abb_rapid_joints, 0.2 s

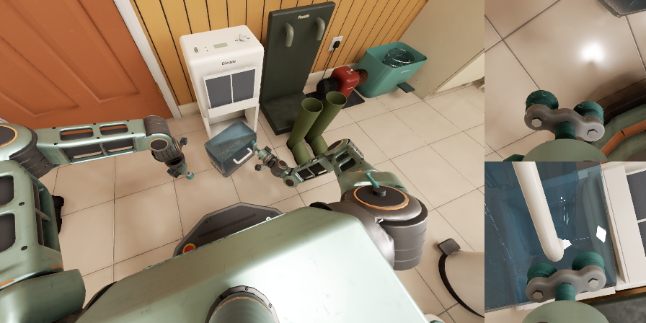R joints 46 41 58 79 -71 11 -22, 556 -244 187, 92 39 0, 0 1 100, 0. L joints 95 20 67 106 69 1 130, 461 106 280, 0 0 -100, -71 -70 0, 40. Torso joints 125. Camera 112 -23 908, 45 -17 -88, -34 -94 0
T_ROB_R: MoveAbsJ [46.0,41.1,57.8,78.7,-71.0,10.8,-22.5], vmax, fine, tool0;
T_ROB_R: g_MoveTo 0.0;
T_ROB_L: MoveAbsJ [95.0,19.7,67.2,106.4,68.6,1.1,130.2], vmax, fine, tool0;
T_ROB_L: g_MoveTo 40.0;
Set_torso [125.1];

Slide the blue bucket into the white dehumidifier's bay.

T_ROB_R: MoveAbsJ [44.8,41.4,60.6,75.1,-72.0,15.3,-19.7], vmax, fine, tool0;
T_ROB_L: MoveAbsJ [95.0,19.8,67.2,106.4,68.6,1.2,130.2], vmax, fine, tool0;
